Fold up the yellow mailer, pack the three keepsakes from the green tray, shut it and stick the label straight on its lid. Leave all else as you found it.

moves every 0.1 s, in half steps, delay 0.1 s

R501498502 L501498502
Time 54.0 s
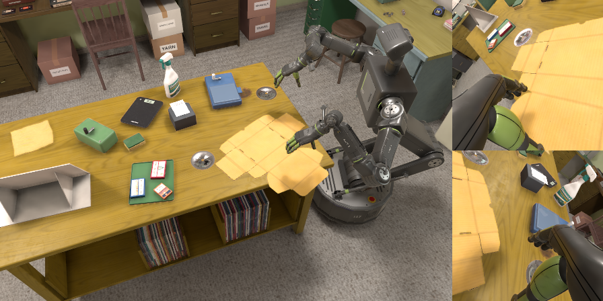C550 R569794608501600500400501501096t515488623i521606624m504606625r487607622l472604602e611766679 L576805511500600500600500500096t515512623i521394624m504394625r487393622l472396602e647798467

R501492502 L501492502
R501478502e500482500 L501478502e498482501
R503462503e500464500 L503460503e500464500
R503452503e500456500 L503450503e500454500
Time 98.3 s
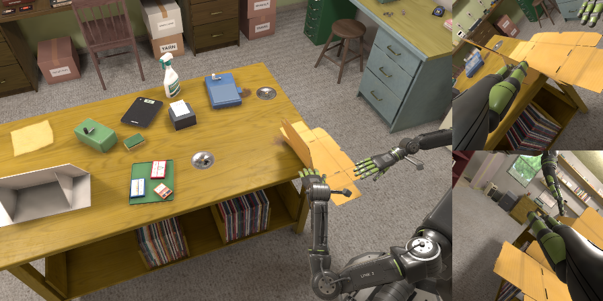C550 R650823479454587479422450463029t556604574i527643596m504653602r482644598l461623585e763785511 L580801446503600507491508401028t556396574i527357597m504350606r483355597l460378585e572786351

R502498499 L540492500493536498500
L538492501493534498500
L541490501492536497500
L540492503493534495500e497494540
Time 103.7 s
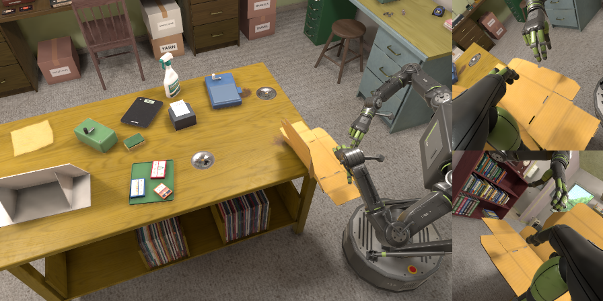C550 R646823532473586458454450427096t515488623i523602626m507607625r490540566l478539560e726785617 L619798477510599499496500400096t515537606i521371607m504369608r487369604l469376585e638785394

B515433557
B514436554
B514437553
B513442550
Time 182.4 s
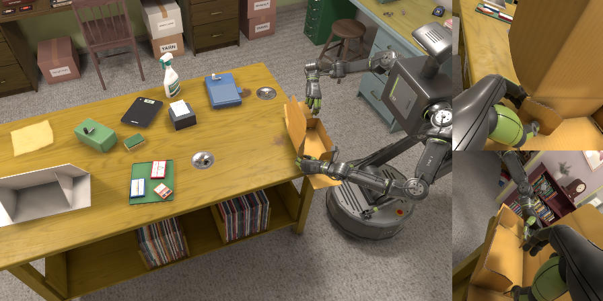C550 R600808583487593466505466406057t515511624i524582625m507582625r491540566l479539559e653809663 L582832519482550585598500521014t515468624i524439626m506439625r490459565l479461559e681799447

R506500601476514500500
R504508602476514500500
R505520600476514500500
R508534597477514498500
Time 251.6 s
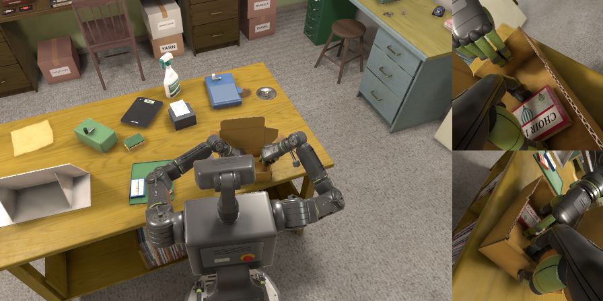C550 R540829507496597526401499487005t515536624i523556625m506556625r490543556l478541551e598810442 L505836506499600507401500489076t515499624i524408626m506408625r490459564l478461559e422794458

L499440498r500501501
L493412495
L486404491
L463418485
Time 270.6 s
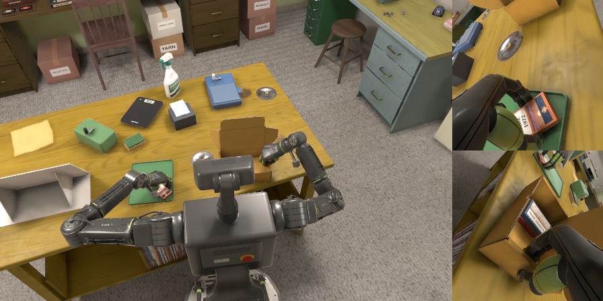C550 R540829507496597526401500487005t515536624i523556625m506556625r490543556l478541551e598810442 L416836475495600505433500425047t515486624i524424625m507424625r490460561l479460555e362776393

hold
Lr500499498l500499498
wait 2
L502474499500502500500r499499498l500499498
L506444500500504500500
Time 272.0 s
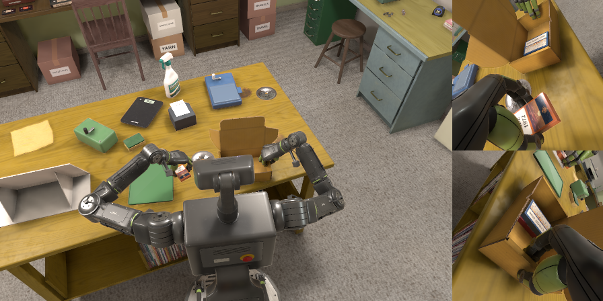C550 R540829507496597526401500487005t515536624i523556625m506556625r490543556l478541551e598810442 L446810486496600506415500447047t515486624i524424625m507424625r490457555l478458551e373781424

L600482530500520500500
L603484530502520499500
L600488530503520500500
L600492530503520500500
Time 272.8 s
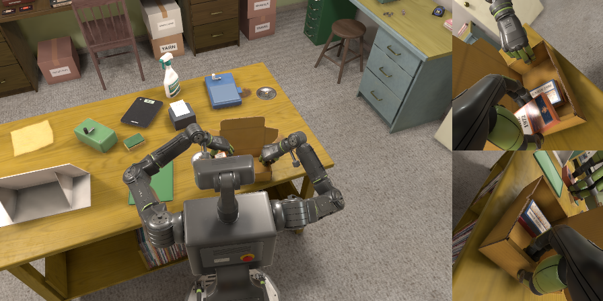C550 R540829507496597526401500487005t515536624i523556625m506556625r490543556l478541551e598810442 L491808501498600506403500476047t515486624i524424625m507424625r490457555l478458551e407782457

L582534527502520499500
L564556521502518499500
L533570511502510499500
L508570503502504499500
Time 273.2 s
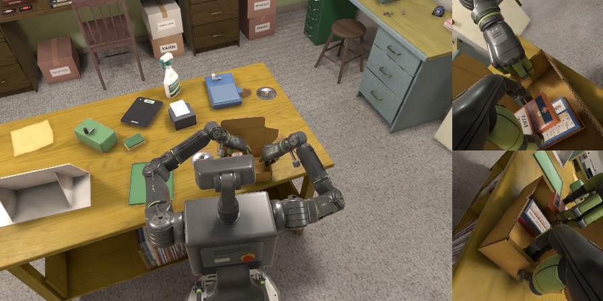C550 R540829507496597526401499487005t515536624i523556625m506556625r490543556l478541551e598810442 L505817506499600506401500488047t515486624i524424625m507424625r490457555l478458551e420784461

L496556498
L497534497
L499516498
L499506498
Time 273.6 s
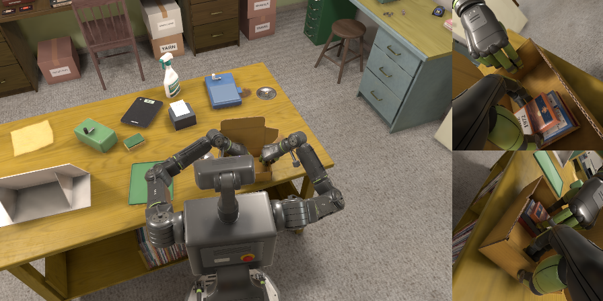C550 R540829507496597526401500487005t515536624i523556625m506556625r490543556l478541551e598810442 L505828506499600507401500489047t515486624i524424625m507424625r490457555l478458551e422791459

hold
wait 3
L497498497
L495498497
hold
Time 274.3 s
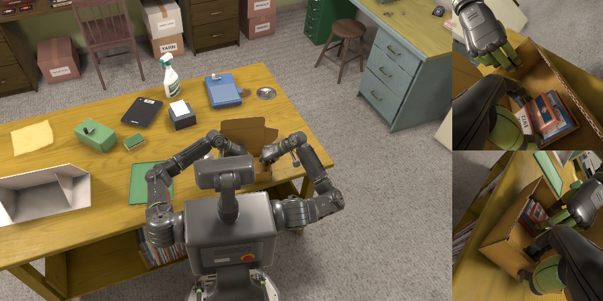C550 R540829507496597526401499487005t515536624i523556625m506556625r490543556l478541551e598810442 L505828506499600507401500489047t515486624i524424625m507424625r490457555l478458551e422791459

hold
Lt500485498m499507499
hold
Lt500493500i500504500m500504500
Lt501500500i501500500m501500500
Lt500502500i500498500m501498500
Lt500504500i500496500m500496500
Lt500506500i499492500m500491500r500501502l500501501
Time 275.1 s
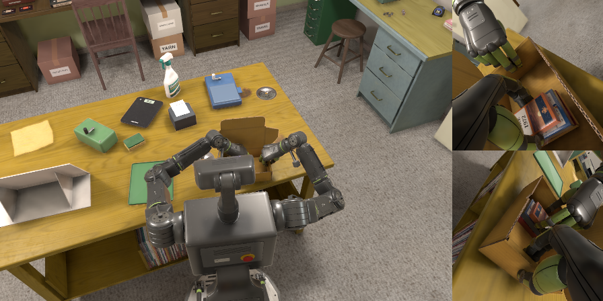C550 R540829507496597526401500487005t515536624i523556625m506556625r490543556l478541551e598810442 L504828506499600507401500489051t515488624i524423625m507423625r490457555l478458551e421791459

Lt500505500r500504503l501502505
Lt500501500m500495500r500501505l500501504
Lm499499500r500501504l501502504
Lr500500506l500501504
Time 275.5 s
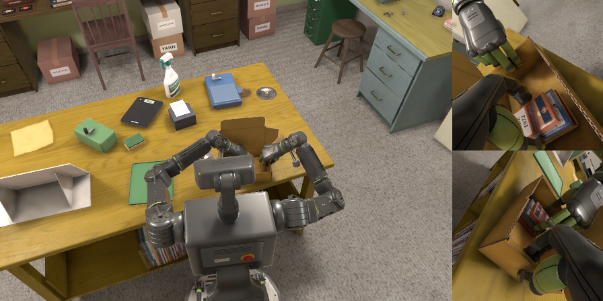C550 R540829507496597526401500487005t515536624i523556625m506556625r490543556l478541551e598810442 L504828506499600507401500489063t515493624i523416625m507415625r490460559l478460554e421791459

Ll501501504
Rt502512496 Lr500500504
hold
Ll500500501
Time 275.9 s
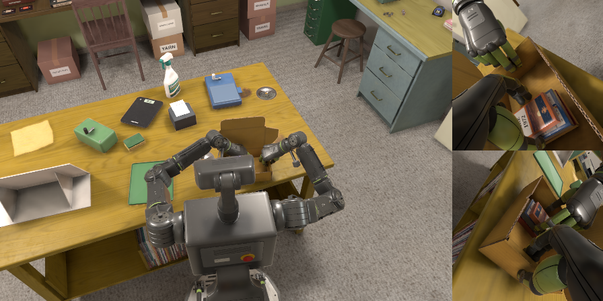C550 R540829507496597526401500487005t515536624i523556625m506556625r490543556l478541551e598810442 L504828506499600507401500489062t515492624i523415625m506415626r490460565l479461559e421791459

L497478497503500500500t500488500i500512500m500512500r500500501
L493444495506500500500
L476426491508500501500t500488500i500512500m500512500
L456432486511500501500t500497500i500505500
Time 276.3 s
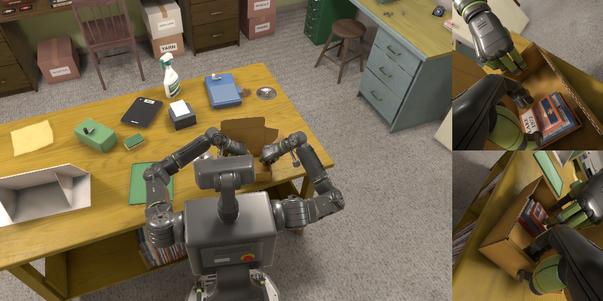C550 R540829507496597526401499487005t515536624i523556625m506556625r490543556l478541551e598810442 L503819505499599511401500489039t515481624i523427625m506426626r490460566l479461560e418787460

L436454484513500502500t500498500e437478486
L425476484513500502500i500501500e428488475
L429506485514500501500t501494499i500504500m500503499r500500499l500499499
L441536487514500501500t500498500i500501500m500501500r499500500l500499500
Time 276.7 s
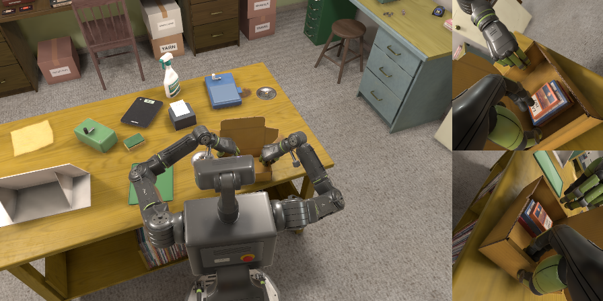C550 R540829507496597526401499487005t515536624i523556625m506556625r490543556l478541551e598811442 L490813503498598520401500488035t515479624i523429625m506429626r490460566l479461560e407784456

L461554492510500502500i500499500m500499500r499500500
L482558495r500500501
L497546497502500499500
L499532498
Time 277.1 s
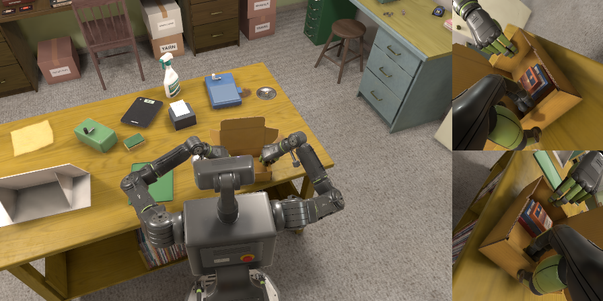C550 R540829507496597526401500487005t515536624i523556625m506556625r490543556l478541551e598811442 L483824502497597526401500488033t515477624i523429625m506429625r490460566l478460560e399790449

L499516498
hold
hold
hold
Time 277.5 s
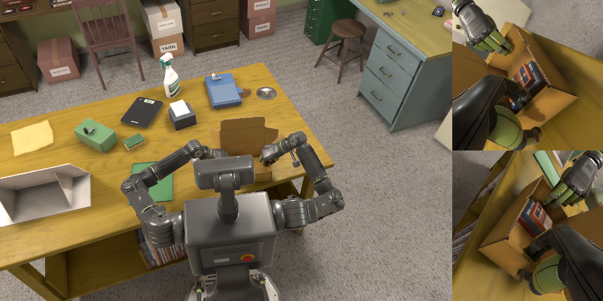C550 R540829507496597526401500487005t515536624i523556625m506556625r490543556l478541551e598810442 L483827502497597526401500488033t515477624i523429625m506429625r490460567l478460560e399793448

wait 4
Rt502518494i499491497m499491496r500501500 Lt500494500i500505500m500505500
Rt502519493i499490496m499491495
Rt502520493m499490495 Li500505500m500505500
Lt500495500i500505500m500505500
Lt500496500i500505500m500505500
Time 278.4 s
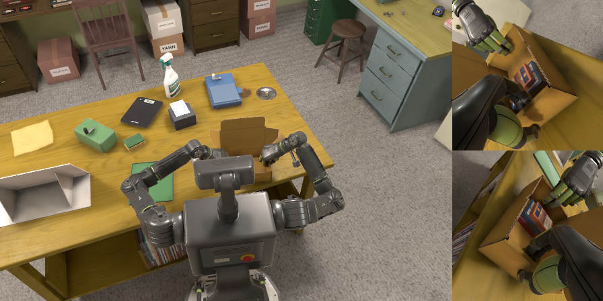C550 R540829507496597526401500487005t515536624i525556625m506556625r490543556l478541551e598810442 L483827502497597526401500488022t515472624i523434625m506434625r490460567l478460560e399793448

Rt502520492 Lt500496500i500505500m500505500
Ri497490496 Lt500496500i500505500m500506500
Lt500496500i500505500m500505500
Lt500495500i500506500m500506500
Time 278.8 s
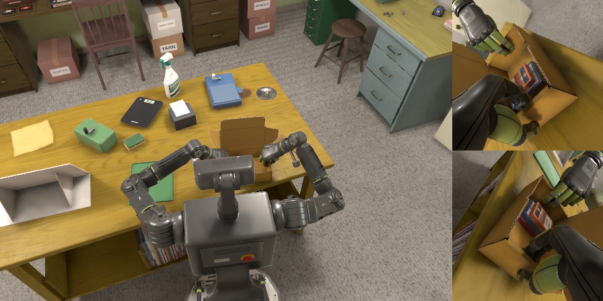C550 R540829507496597526401500487005t515537624i525556625m506556625r490543556l478541551e598810442 L483827502497597526401500488013t515467624i523440626m506440626r490460567l478460560e399793448

L499498498t500495500i500501500m500500499
Lt500497500
Lt500492497i499506498m500506497r500500499l501500499
Lt501484494i498511496m500511496r500500497l501500497
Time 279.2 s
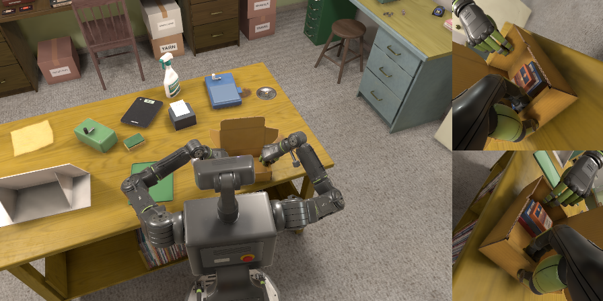C550 R540829507496597526401500487005t515537624i524556625m506556625r490543556l478541551e598811442 L483827502497597526401500488008t515464625i524441626m506441625r490460567l478460560e399793448

Lt502479491i497515495m499514495
Li498513495r500500497
Lt502479491r500500497l500500498
Lr500500497l500500498
Lr500500497l501499498
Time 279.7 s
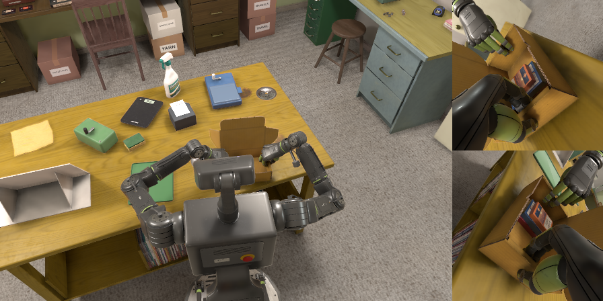C550 R540829507496597526401499487004t515537624i524556625m506556625r490543556l478541551e598811442 L483827502497597526401500488004t515463624i525444626m506444626r490460562l479460556e399793448

Lr500500497l501499498
hold
Lt503478491r500499497l500500498
hold
Ll500500498
hold
Lr499499499l500499499
hold
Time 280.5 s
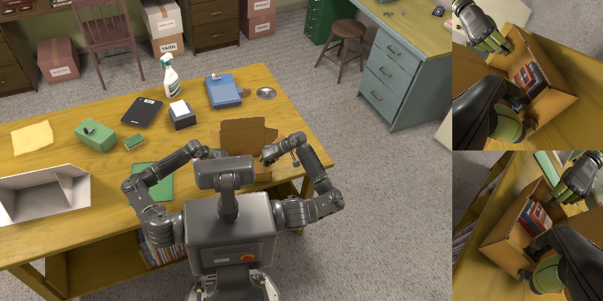C550 R540829507496597526401499487004t515537624i524556625m506556625r490543556l478541551e598811442 L483827502497597526401500488004t515463624i525444626m506444626r490459557l479459551e399793448

hold
R495474497 L493474498r500498499
R489450496 L487450498
R478440496 L476440497
R466448495 L466448495
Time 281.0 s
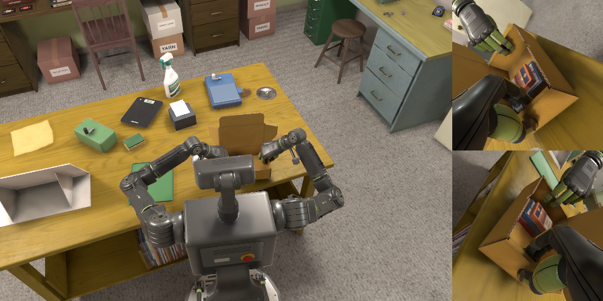C550 R538823507496597526401500487005t515537624i524556625m506556625r490543556l478541551e598809444 L482821502497597526401500488004t515463624i525444626m506444626r490457556l478458551e398790449

R455458494 L455458494
R449468494 L448468495
R452478494 L451480495
R458486494 L456488496
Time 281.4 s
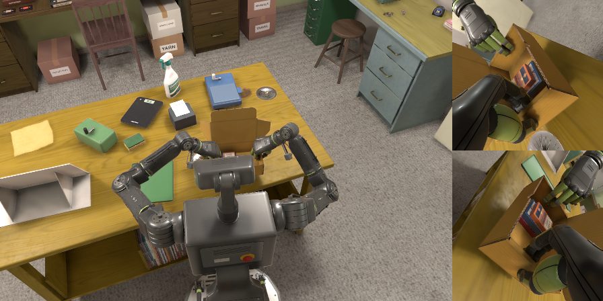C550 R528815506497597526401500487005t515537624i524556625m506556625r490543556l478541551e592807452 L471813501498596526401501488004t515463624i525444626m506444626r490457556l478458551e391786445

R475492495i497488495 L475494495
L492496497
hold
hold
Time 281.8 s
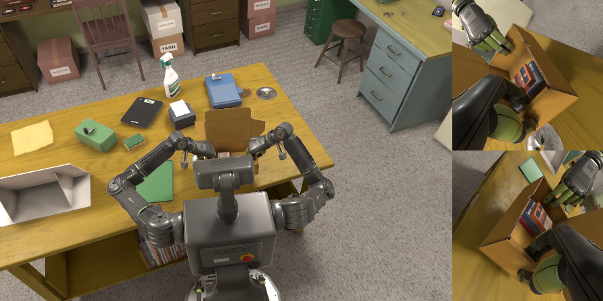C550 R524814505497597526401500487005t515537624i523556625m506556625r490543556l478541551e590807453 L467812500497597526401501488004t515463624i525444626m506444626r490457556l478458551e389786443

hold
B499497502
B499493504
B498488508
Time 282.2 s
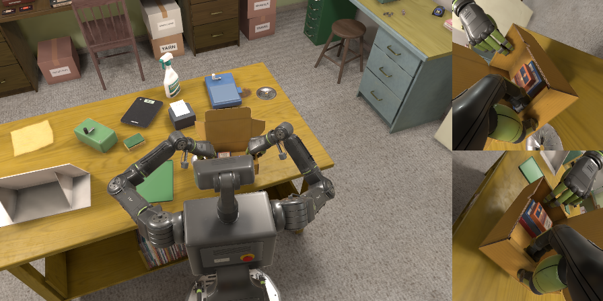C550 R524814505496597526401500487005t515537624i523556625m506556625r490543556l478541551e590807453 L467812500497597526401501488004t515463624i525444626m506444626r490457556l478458551e389785443

B496484511
Rt501519492 Li496513495 B495479514
B494474517
B494469520
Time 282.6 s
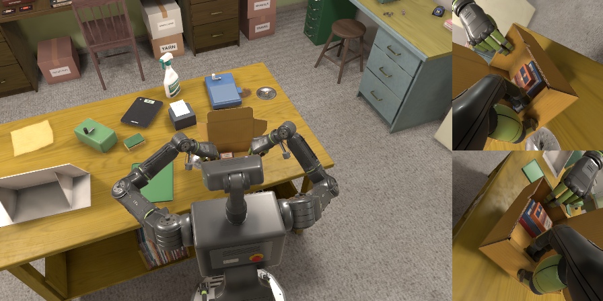C550 R528814505496597526401500483005t515537624i523556625m506556625r490543556l478541551e595807455 L471812498497597526401501484004t515463624i524444626m506444626r490457556l478458551e394785439

B493465523
B492460526
B491457528
B490453531
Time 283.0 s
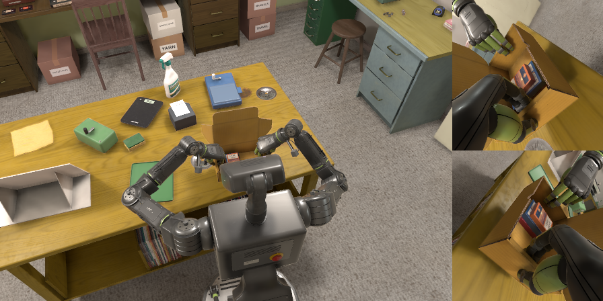C550 R537814507493597525403500475005t515537624i523556625m506556625r490543556l478541551e608807463 L481812495494597525403501476004t515463624i523444626m506444626r490457556l478458551e410786428

B490449533
B490446535
B489443537
L500498500 B489440539
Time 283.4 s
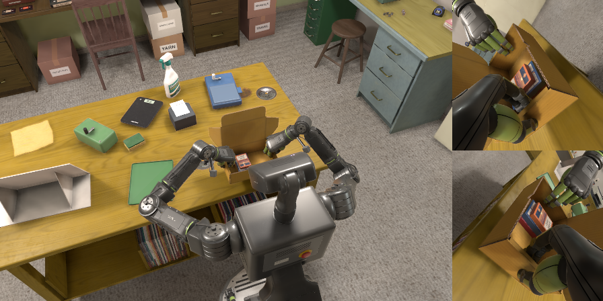C550 R546814509491597524406500466005t515537624i523556625m506556625r490543556l478541551e619807470 L491812492492597525405501467004t515463624i523444626m506444626r490457556l478458551e424786421

B488437541
R502498499 B488435543
B488434544
B487432544
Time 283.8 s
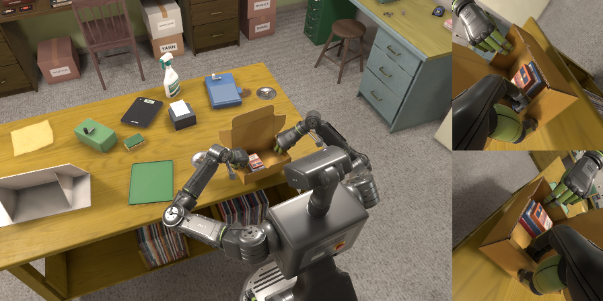C550 R558814513488597523411500455005t515537624i523556625m506556625r490543556l478541551e635807484 L506812489489597524410501456004t515463624i523444626m506444626r490457556l478458551e448786410

B487431545
B487430546
B487429546
B487429547
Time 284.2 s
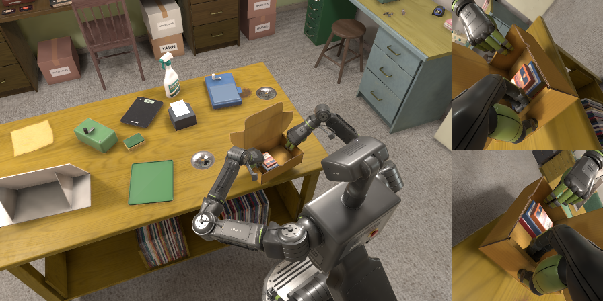C550 R570814520485597521418500443005t515537624i523556625m506556625r490543556l478541551e651807502 L522812489486597522417501444004t515463624i523444626m506444626r490457556l478458551e475786402

B487429547
B487428547
B487429546
B487431545
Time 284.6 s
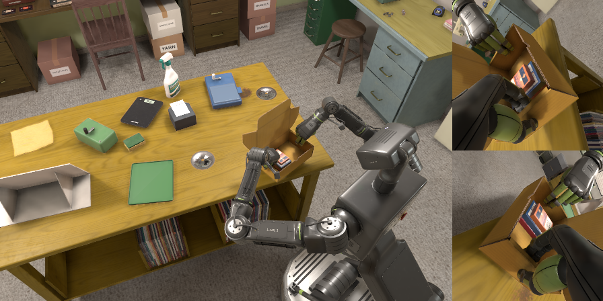C550 R582814528482597519427500432005t515537624i523556625m506556625r490543556l478541551e664807522 L539812491483597520426501432004t515463624i523444626m506444626r490457556l478458551e505786399

B487432544
B488433544
B488436542
B488439540
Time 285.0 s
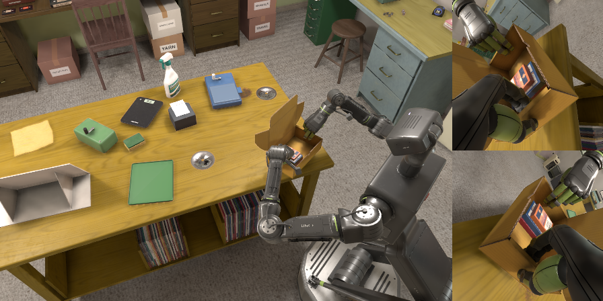C550 R592814538479597516437500422005t515537624i523556625m506556625r490543556l478541551e674807543 L554812495480597517436500423004t515463624i523444626m506444626r490457556l478458551e533786399

B489441538
B489444537
B490448534
B490451532
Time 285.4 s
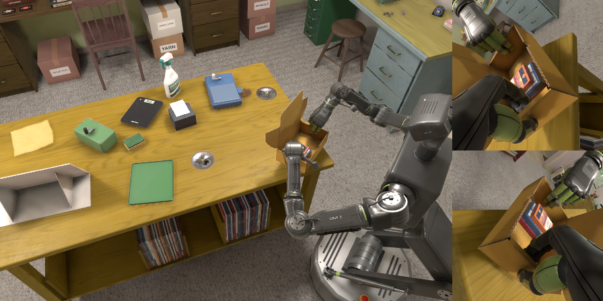C550 R600814548478597513447500415005t515537624i523556625m506556625r490543556l478541551e682807566 L568812501478597514447500415004t515463624i523444626m506444626r490457556l478458551e563786403

B491455530
B492459527
B492462525
B493466522
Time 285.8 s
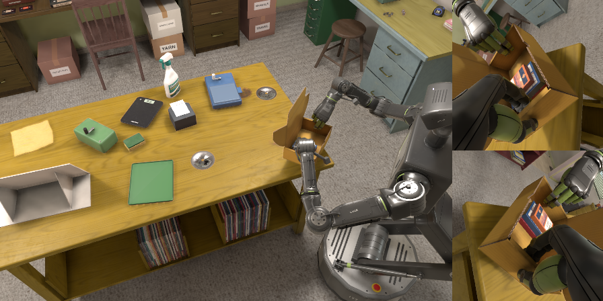C550 R605814555477597511455500411005t515537624i523556625m506556625r490543556l478541551e685807580 L577812505477597512454500411004t515463624i523444626m506444626r490457556l478458551e580786408

B494470520
Rt501519493 B495475516
B496481513
B497486510
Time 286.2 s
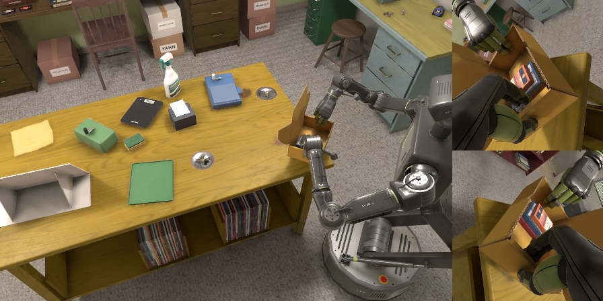C550 R607814560476597510459499409005t515537624i523556625m506556625r490543556l478541551e686807587 L582812508476597511458500409004t515463624i523444626m506444626r490457556l478458551e588786411

L499498496500500500500 B497490507
Lt502478491i498512495 B498494503
L503496497 B500497502
B502494504
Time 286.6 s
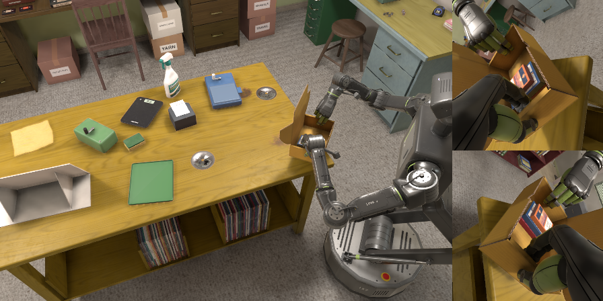C550 R608814561476597510461500408005t515537624i523556625m506556625r490543556l478541551e686807591 L583812509476597511460500408004t515463624i523444626m506444626r490457556l478458551e593786412

B503488508
B504481513
B506474517
B508468521
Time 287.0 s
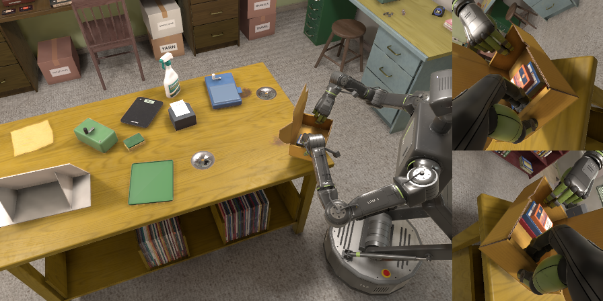C550 R606814564476597509463500407005t515537624i523556625m506556625r490543556l478541551e684807595 L583812511476597510463501407004t515463624i523444626m506444626r490457556l478458551e595785415

B509463525
B510457529
B512453532
B513448535
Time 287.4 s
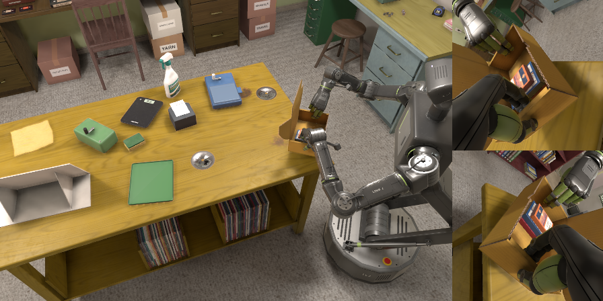C550 R602814574475597507471500404005t515537624i523556625m506556625r490543556l478541551e678807610 L583812520475597508470501405004t515463624i523444626m506444626r490457556l478458551e602785423

L501496502 B514445538
B515441540
B516438542
B517436543
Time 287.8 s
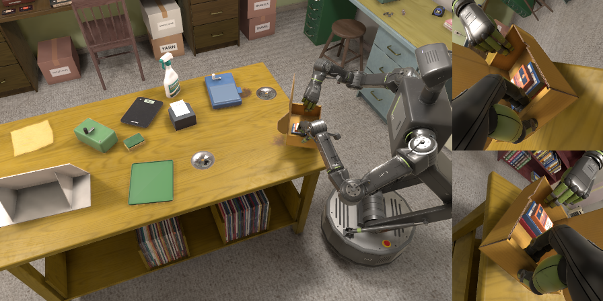C550 R594814587474597504482500402005t515537624i523556625m506556625r490543556l478541551e666807632 L582812532475597505481500402004t515463624i523444626m506444626r490457556l478458551e612785438

B518434545
B518433546
B518432547
B518432546
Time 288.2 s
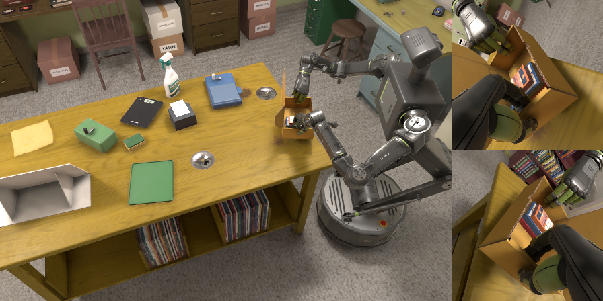C550 R582814604474597500498500400005t515537624i523556625m506556625r490543556l478541551e643807661 L578812547474597501497500400004t515463624i523444626m506444626r490457556l478458551e624785461

B517434544
B517435544
B517437544
B516439542
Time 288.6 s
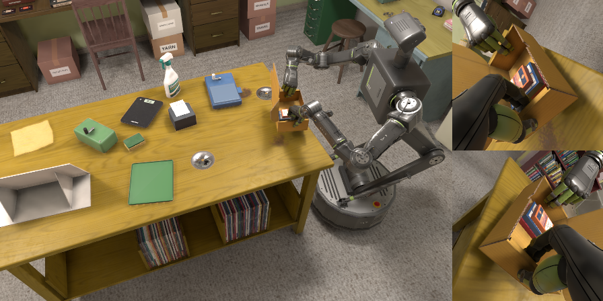C550 R570814615474597497510500401005t515537624i523556625m506556625r490543556l478541551e627807677 L574812558474597498509500400004t515463624i523444626m506444626r490457556l478458551e628785476

B515443539
B514447536
B512451533
B511455530
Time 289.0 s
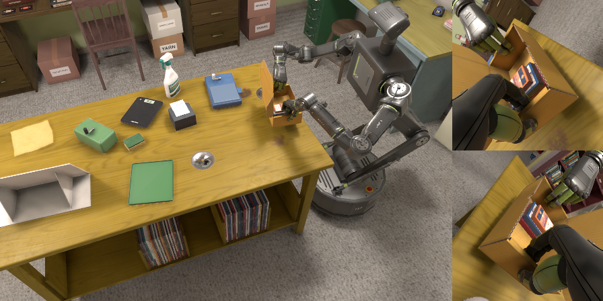C550 R558814625475597494522499402005t515537624i523556625m506556625r490543556l478541551e606807693 L568812568475597495521500402004t515463624i523444626m506444626r490457556l478458551e632785493

B510460527
B508467523
B506472519
B505478515
